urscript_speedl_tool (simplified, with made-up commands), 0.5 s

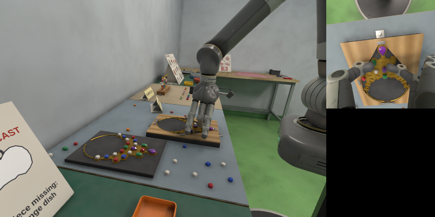R 176 296 681, 0 100 0, -38 0 -93, 29, tips 0 -28 160, 30 122 160, 0 24 161, -30 124 157. Base. Camera 1134, 2 33 94, 100 -5 0

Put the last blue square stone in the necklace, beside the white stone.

speedl(in_tool([0.043, 0.165, -0.018, -0.06, -0.01, 0.37]), a=5)
rq_move(208)
set_thumb([0.000, 0.010, -0.005])
set_index([0.000, 0.000, 0.000])
set_middle([0.000, 0.000, 0.000])
set_ring([0.000, 0.000, 0.000])
set_base([0.000, 0.000, 0.000])
